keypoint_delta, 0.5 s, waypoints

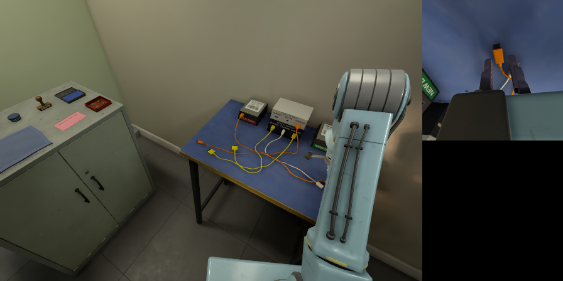R 469 648 435, 22 97 -10, -38 0 -92, 25. Base. Camera 679, 0 71 70, 100 0 0

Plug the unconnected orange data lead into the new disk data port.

R502514499 B500500500
